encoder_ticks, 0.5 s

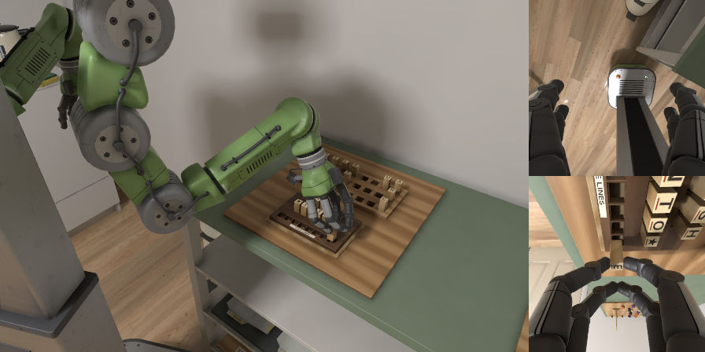R joints 46 -19 26 106 109 125 108, 235 -518 83, -20 -44 -87, 91 -42 0, 12, tips 19 -14 146, 18 14 146, -18 6 147, -18 -5 147. L joints -10 -55 93 79 107 162 -153, 359 148 192, 0 0 -100, 0 -100 0, 126, tips 18 74 147, 18 -74 147, -18 -74 147, -18 74 147. Torso joints 795. Base. Camera -405 -518 665, 79 21 -58, 24 -97 -2
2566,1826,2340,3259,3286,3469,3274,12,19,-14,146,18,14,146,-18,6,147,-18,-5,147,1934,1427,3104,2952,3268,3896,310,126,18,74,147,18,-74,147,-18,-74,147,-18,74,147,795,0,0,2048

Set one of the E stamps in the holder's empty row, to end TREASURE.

2571,1825,2300,3268,3340,3392,3342,0,19,-8,144,18,7,143,-18,-3,143,-18,4,143,1935,1427,3104,2953,3269,3896,310,126,18,74,147,18,-74,147,-18,-74,147,-18,74,147,795,0,0,2048
